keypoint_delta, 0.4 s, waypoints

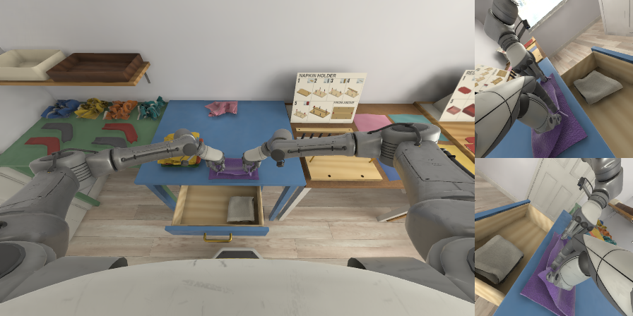R 61 673 411, -3 100 0, -100 -3 1, 0, tips 17 43 134, 18 63 135, 7 48 68, -11 47 60. L -97 672 412, 3 100 0, -100 3 2, 0, tips 17 -43 133, 17 -64 135, 7 -48 68, -11 -47 60. Base. Head 0 54. Camera 1500, 0 81 58, 100 0 0

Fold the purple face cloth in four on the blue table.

R502519484500500501500500501t501513495i502483494m500500500r500500500 L499519485499499499499499500t501488495i503515494m500500501r500500500 B500500500
